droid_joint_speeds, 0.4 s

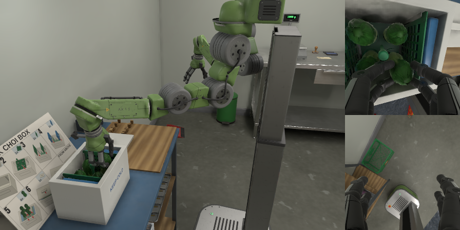R joints 46 -32 89 58 131 133 -135, 362 -485 187, 10 -11 -99, -77 -64 -1, 126, tips 18 -74 147, 18 74 147, -18 74 147, -18 -74 147. L joints 42 16 63 20 70 -139 113, 488 469 165, 5 -31 -95, 13 -94 32, 28, tips 18 22 146, 18 -23 146, -18 -23 146, -18 22 146. Torso joints 813. Base. Camera -26 1198 759, 28 -86 -44, -95 -31 -1

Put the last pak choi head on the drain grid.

[0.00, 0.01, 0.00, -0.01, 0.00, 0.00, 0.00, 0.00, 0.000, 0.000, 0.000, 0.000, 0.000, 0.000, 0.000, 0.000, 0.000, 0.000, 0.000, 0.000, 0.00, 0.02, -0.23, 0.09, -0.17, 0.22, -0.19, 0.89, 0.000, 0.000, 0.000, 0.000, 0.000, 0.000, 0.000, 0.000, 0.000, 0.000, 0.000, 0.000, 0.000, 0.000, 0.000, 0.000]
